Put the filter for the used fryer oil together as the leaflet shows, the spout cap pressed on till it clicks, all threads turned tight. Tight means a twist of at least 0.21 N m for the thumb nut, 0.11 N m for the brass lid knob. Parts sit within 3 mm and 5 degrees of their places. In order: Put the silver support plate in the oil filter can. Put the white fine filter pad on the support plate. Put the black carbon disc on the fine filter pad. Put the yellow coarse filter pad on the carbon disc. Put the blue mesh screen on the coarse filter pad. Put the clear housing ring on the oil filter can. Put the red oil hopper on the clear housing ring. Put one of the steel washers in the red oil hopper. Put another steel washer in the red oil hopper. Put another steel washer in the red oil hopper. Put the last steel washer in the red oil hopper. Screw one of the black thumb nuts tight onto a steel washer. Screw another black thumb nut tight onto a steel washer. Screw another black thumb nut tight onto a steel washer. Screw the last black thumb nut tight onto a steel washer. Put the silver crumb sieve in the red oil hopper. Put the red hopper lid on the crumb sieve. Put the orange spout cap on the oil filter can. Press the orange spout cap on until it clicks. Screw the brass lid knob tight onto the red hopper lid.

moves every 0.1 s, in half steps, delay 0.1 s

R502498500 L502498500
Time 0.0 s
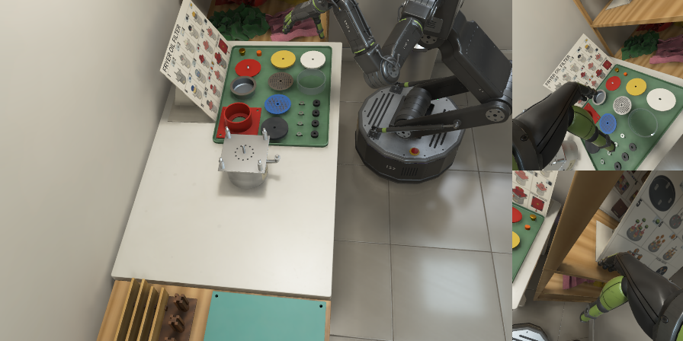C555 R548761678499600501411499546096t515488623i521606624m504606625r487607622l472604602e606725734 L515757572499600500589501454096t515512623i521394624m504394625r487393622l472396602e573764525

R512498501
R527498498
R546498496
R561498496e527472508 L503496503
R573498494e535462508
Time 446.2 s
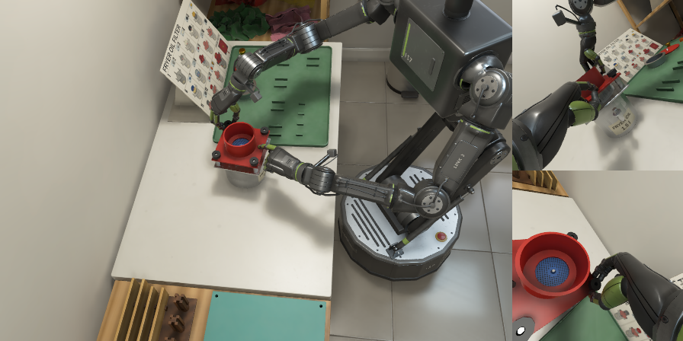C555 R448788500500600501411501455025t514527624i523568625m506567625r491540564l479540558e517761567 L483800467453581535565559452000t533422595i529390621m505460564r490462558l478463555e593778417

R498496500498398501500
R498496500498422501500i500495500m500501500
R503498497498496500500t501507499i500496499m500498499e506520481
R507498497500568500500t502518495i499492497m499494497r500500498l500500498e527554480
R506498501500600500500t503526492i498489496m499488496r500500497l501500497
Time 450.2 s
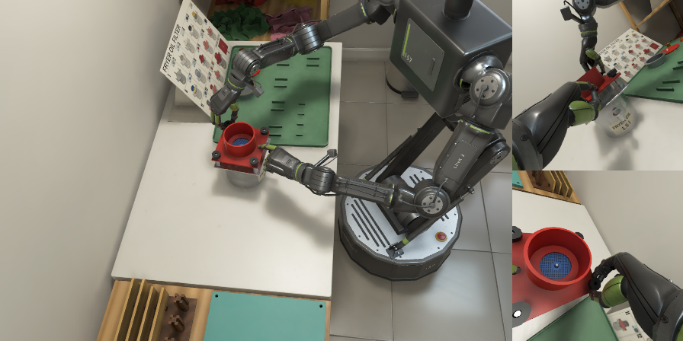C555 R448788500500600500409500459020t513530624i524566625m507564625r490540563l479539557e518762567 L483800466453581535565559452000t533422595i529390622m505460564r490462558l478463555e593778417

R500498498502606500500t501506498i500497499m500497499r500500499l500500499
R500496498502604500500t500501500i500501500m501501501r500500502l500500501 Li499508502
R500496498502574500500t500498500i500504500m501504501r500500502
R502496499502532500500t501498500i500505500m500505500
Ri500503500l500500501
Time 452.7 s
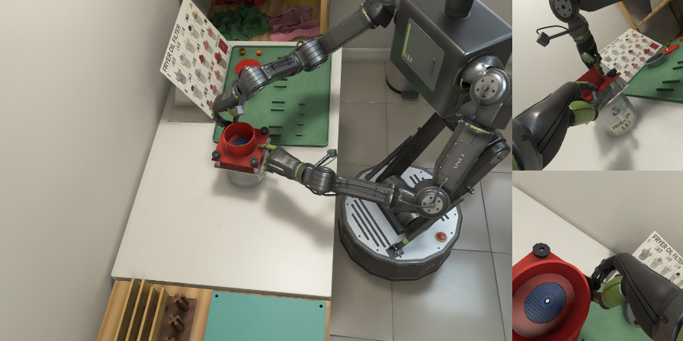C555 R449788500500600500404501529022t512529624i524566625m506565625r490540564l479539558e520766551 L483800466453581535565559452000t533422595i529390621m505460564r490462558l478463555e592778417

R500498500500416500500m500502500 Li499509503
R501498504500398500500i500500501
R501496502500394500500
R501498502500394500500i500499500
R500496502498396500500t501499501i500494500m500496501r500500502l500500501
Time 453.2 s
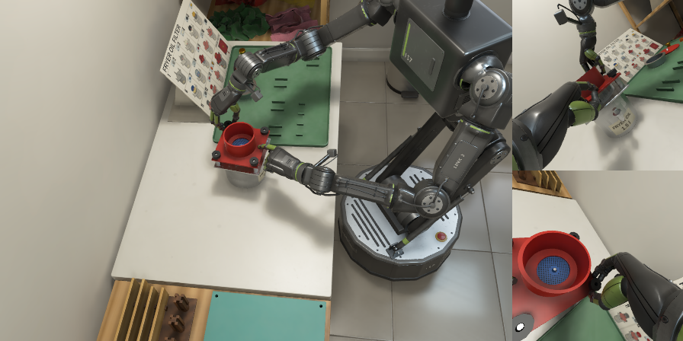C555 R448788500500600501413501451026t514527624i524568626m507567625r490540564l479539558e519765563 L483800466453581535565559452000t533422595i529390622m505460564r490462558l478463555e593778417

R498496501498398500500
R498496500498436500500m500501500
R502498499498516500500t501506499i499498499m500499499r500501500
R506498499500578500500t501513497i499495498m500496498r500500498l501500498
R506498499500600500500t502519494i499492497m499491497r500500497
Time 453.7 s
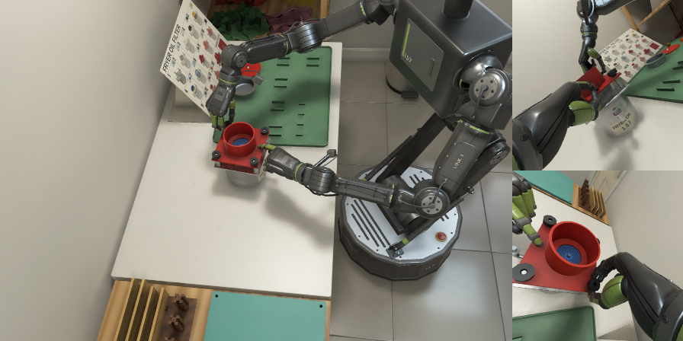C555 R448788500500600501437501422023t514527624i524565626m507565625r490540566l478539559e516760567 L483800466453581535565559452000t533422595i529390622m505460564r490462558l478463555e593778417

R505498497500606502500t503518495i499490497l501500497
R503496497500606502500i498488497m499491497r500500497
R501496496500606500500t502510497i499493498m500495498r500500499 Li499508502
R501496496502608500500t501502500i500499500m501500500r500500501l500500501
R501496496502574500500t500499500i500503500m501503500
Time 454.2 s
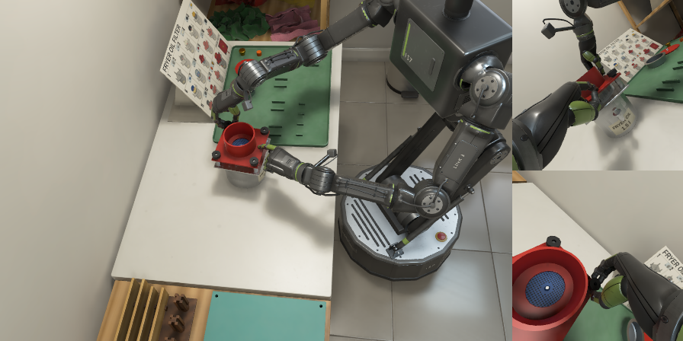C555 R448788500500600499400500510020t513529624i524564625m506562624r491540562l479539556e519766557 L483800466453581535565559452000t533422595i529390621m505460564r490462558l478463555e593778417

R503496497502492500500t501498500i500504500m500505500
R502496499500424500500m500503500e498502563
R501498502500398500500i500502500
R501498504500394500500
R500498502500392498500t501499500m500501500r500500501l500500501
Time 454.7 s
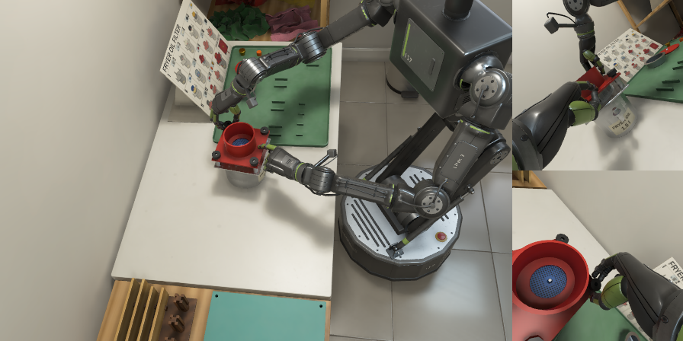C555 R448788500500600500403500474026t513526624i524568625m506567625r491540564l479539557e519766560 L483800467453581535565559452000t533422595i528390621m505460564r490462558l478463555e592778417

R500498500500394498500t502504500i500495500m500496500r499500502l500500502 Li500508503
R498496500498396500500
R500494502496422501500i500495500
R502496500498500501500t500502500i499498500m500501500
R502498499500570500500t500512497i499494498m500496498r500501498l500500499
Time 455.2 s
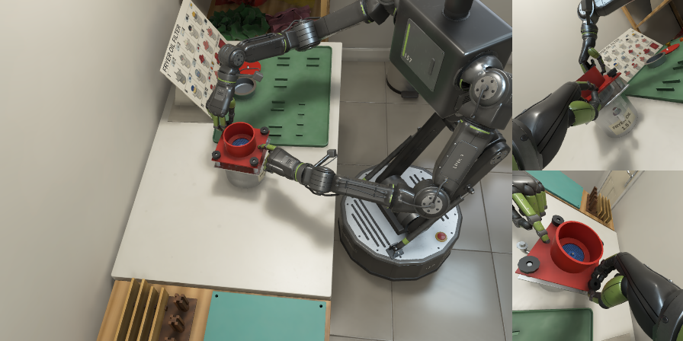C555 R448788500500600500452500412022t516528624i524566626m506565625r490540566l479539559e515759567 L483800466453581535565559452000t533422595i529390621m505460564r490462558l478463555e593778417

R504498499500598500500t501520494i498490497m500492497r500500497l500500497
R504498499500604500500t502520493i498490496m500491496l501500497
R502496499500606500500i498489497m499490497r500500497
R500496498500606500500t502513497i499492498m499493498
R500496498502606500500t501504500i500498500m500498500r500500501l500500501
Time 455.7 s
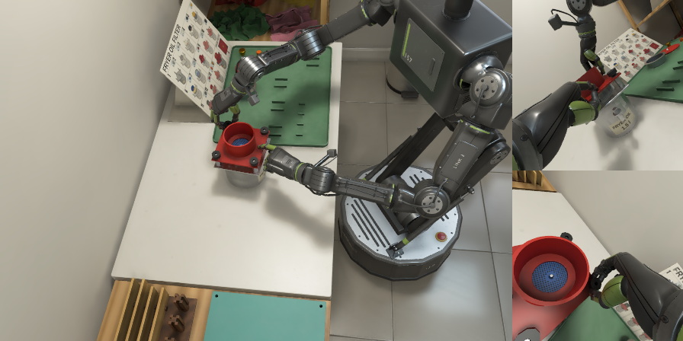C555 R448788500501600500401500485019t514530624i524565625m506564625r490540562l479539556e519765563 L483800466453581535565559452000t533422595i529390621m505460564r490462558l478463555e593778417

R500496498502598500500t500499500i500502500m501502500
R502496500501558502500t500497500i500504500m501504500
R502498500502520500500i500504500 Li499509503
Rm500502500
R502498500500500500500t501499500i500502500
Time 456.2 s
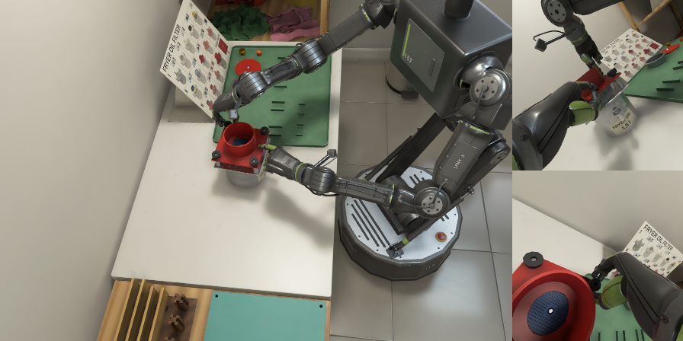C555 R448788500500600500408500540027t513527624i525568626m507568625r490540564l479539557e519764547 L483800466453581535565559452000t533422595i529390621m505460564r490462558l478463555e592778417

Ri499501500r500500501l500500501
Rt501499500i499500500r500500502l500500502
R502498500500490500500t501499500
R500498500500452498500
R500498502500414498500
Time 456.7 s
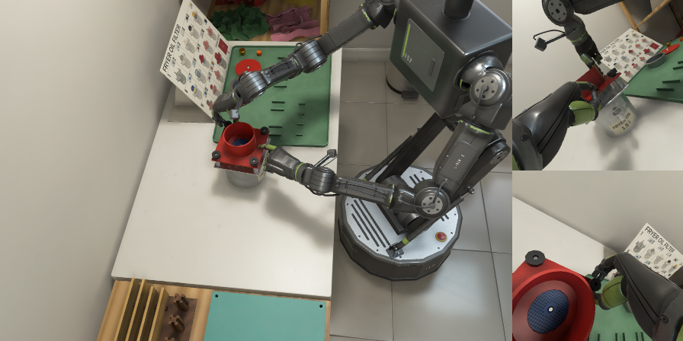C555 R448788499500600500406500533028t515526624i524569626m507568625r490540565l478539559e519764548 L483800466453581535565559452000t533422595i529390621m505460564r490462558l478463555e593778417

R501498504500396500500
R503498503498392500500 Li498509503
R502498500498392500500
R500496500498394500500t500505500i500494500m500495500
R500496502498398500500
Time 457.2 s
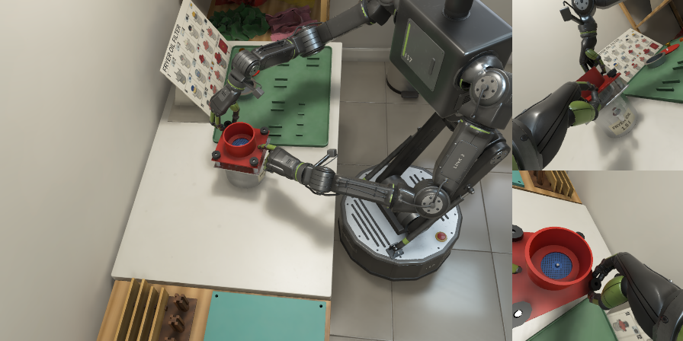C555 R448788500500600501419501442028t515525624i524569626m507568625r490540565l478539559e518764565 L483800467453581535565559452000t533422595i528390622m505460564r490462558l478463555e593778417

R500496502496412501500i500494500m500495500
R502496500498482501500t500503499i499496499m500499499 Li500508502
R504498499500558500500t501511497i499493498m499496498r500501498l501500498
R504498499500594500500t501518495i498490497m499494497r500500497
R504498499500602500500t503516495i499491497l501500497
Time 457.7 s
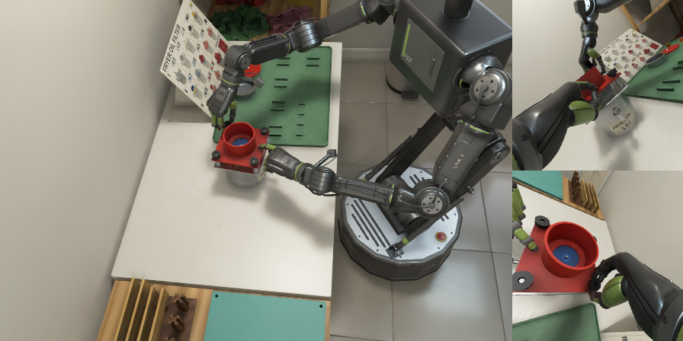C555 R448788500500600501429501430021t514529624i524566626m506564625r490540564l479539558e517761568 L483800466453581535565559452000t533422595i529390621m505460564r490462558l478463555e593778417

R503498497500606500500t503516495i499489496m500492497r500500497
R501498496500608502500t503512497i499491498m500494498
R501496496501606502500t501505499i499497499m500498499r500501500
R501496496502596500500t500499500i499502500m500502500r500500502l500500501 Li499508503
R500498498500526500500t500498500i499504500m500504500e495490476
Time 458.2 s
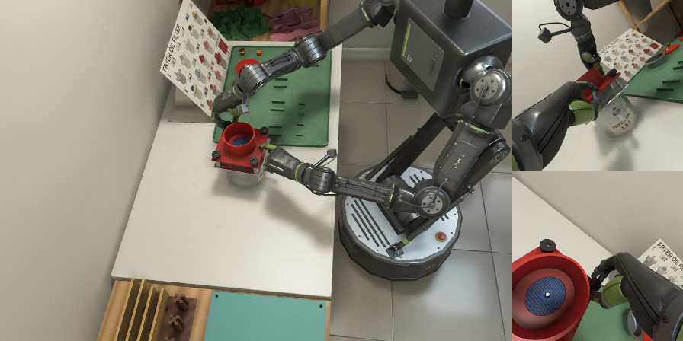C555 R448788500500600500402500521021t513529624i524565626m506564625r490540562l479539556e519765555 L483800466453581535565559452000t533422595i529390621m505460564r490462558l478463555e592778417

R502496500500444500500t501497500i500504500m500504500l500500501
R503498505500404498500
R501498504500396498500i500502500m500501500
R500498502500392500500t501499500r500500501l500500501 Li499509503
R500496500498392500500t502505500i500494500m500497501r500500503l500500503
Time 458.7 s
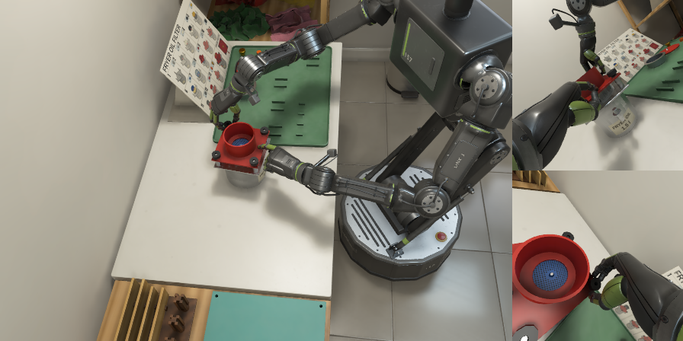C555 R448788500500600501407501463028t513526624i524570626m506568625r490540563l479539557e518764563 L483800467453581535565559452000t533422595i528390621m505460564r490462558l478463555e593778417

R500496500498394500500i500494500m500496501
R500496500496404499500i500494499m500496500
R500496500498466501500i500497499m500499499e497498487
R502496499498546501500t500512497i499492498m500495498r500501498l500500498
R504496499500592500500t501521493i498489497m500492496r500500497l501500497
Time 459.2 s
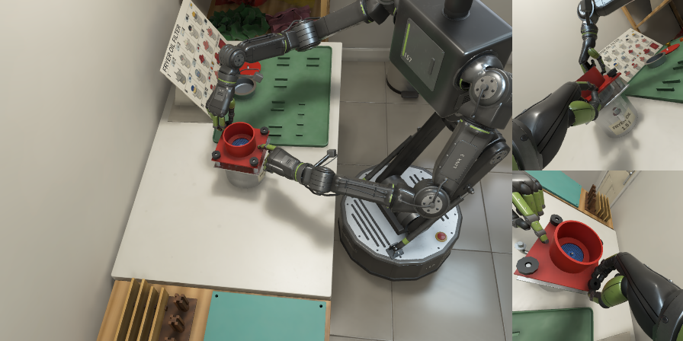C555 R448788500500600501446501416022t515528625i524566626m506565625r490540566l479539560e515759567 L483800466453581535565559452000t533422595i529390621m505460564r490462558l478463555e593778417

R505496497500604500500t503521493m500491497e517532473
R503496497500606502500t504519494i498488497m500490497r500500497l501501497
R501496496500606502500t504516495i498489497m500492497l500500498
R501496496500604500500t501507498i499495499m500496499r500500499l500500499 Li500508502
R501496496500604500500t499500500i500501500m500501500r500500502l500500502
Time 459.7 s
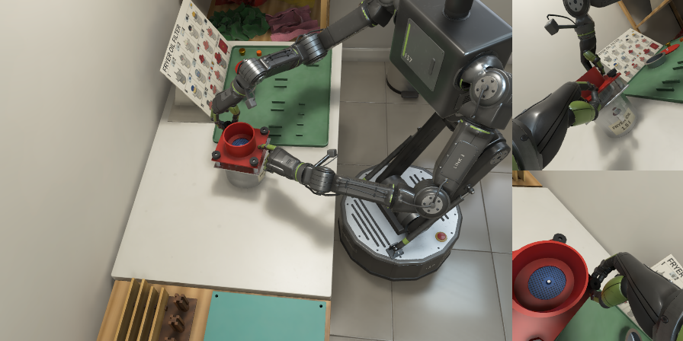C555 R448788500500600500400500497020t514530624i524565626m507564625r490540562l479540556e520767559 L483800466453581535565559452000t533422595i528390622m505460564r490462558l478463555e593778417

R501496496502544500500t500498500i500503500m500504500l500500502
R502496499502458500500t500498500i500504500m500504500
R503498503500408498500i500503500
R503498505500394498500m500500499e496492579
R501498502500394500500t501499500m499500500r500500501l500500501 Li499509503
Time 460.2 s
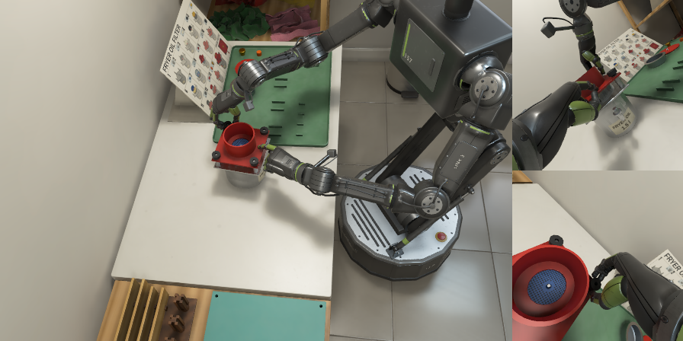C555 R448788500500600500401500486027t513527624i524569626m507568625r490540564l479540558e520767556 L483800466453581535565559452000t533422595i529390621m505460564r490462558l478463555e592778417

R500498500498394500500t502503500i500496499m500498500r500500502l500499502
R500498500498394500500t502505501i500493500m500497501
R500496502498398500500t502505500m500496500
R500496500498450500500t501501500i499499500m500501500
R502498499498532500500t500508497i499496498m500497498r500500499l501501499
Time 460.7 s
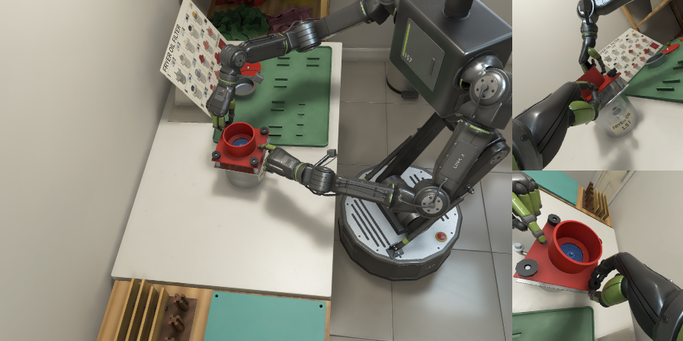C555 R448788500500600501452501412022t515529625i525567627m506566626r490540566l478539560e516759567 L483800466453581535565559452000t533422595i529390621m505460564r490462558l478463555e593778417

R504498499500584500500t500513496i499494497m500496498r500500497l501500497
R504496499500602502500t500507498i499496499m500497499
R503496497500606502500t502509497i499494498m500496498r500500497l501500497
R500496498500606500500t502512496i498492498m500494498r500500497l501500497
R500496498500606500500t501507498i499496499m500497499r500500499l500500499
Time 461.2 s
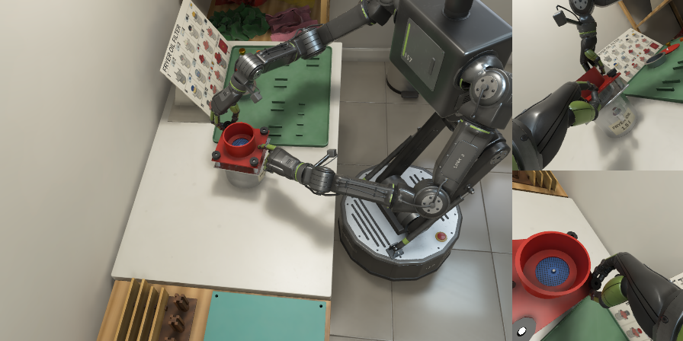C555 R448788500500600500403500474020t514530624i524566625m506566624r490540562l479539556e519765564 L483800466453581535565559452000t533422595i529390621m505460564r490462558l478463555e593778417

R500496498500606500500t500501500i500501500m500501500r500500502l500500502
R500496500502584500500t500498500i500503500m500503500r500500502l500500502
R502496500502542500500t501498500i500504500m500504500
Rm500502500 Li499509503
Ri500501500m500500501
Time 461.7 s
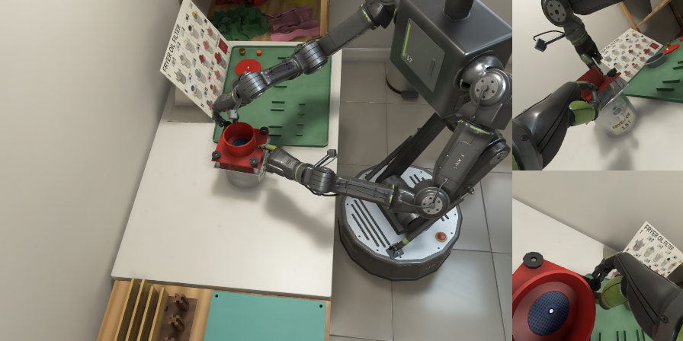C555 R448788499500600500409500540026t513528624i524569625m506569624r491540563l479539557e519764547 L483800466453581535565559452000t533422595i529390621m505460564r490462558l478463555e592778417

Rm500499500
R502498500500476500500
R500498500500434500500
R500498502500404500500t500498500i500499500r500500501l500500501
R501498502500394500500
